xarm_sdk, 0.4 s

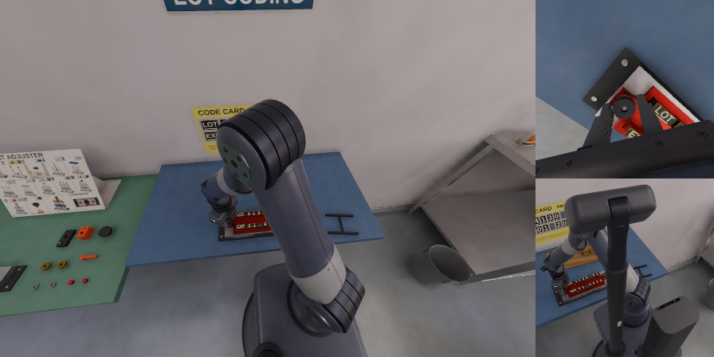R 355 266 57, 0 0 -100, 85 -53 0, 35. Base. Head -6 50. Camera 17 146 713, 63 -7 -77, -11 -99 0
arm.set_servo_cartesian([355.1, 266.2, 56.7, 179.9, 0.0, 57.9])
arm.set_gripper_position(271)
base.move(0.0, 0.0, 0.0)
head.move(-6.2, 50.4)

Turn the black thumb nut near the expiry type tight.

arm.set_servo_cartesian([355.6, 265.5, 56.6, 180.3, -0.2, 110.5])
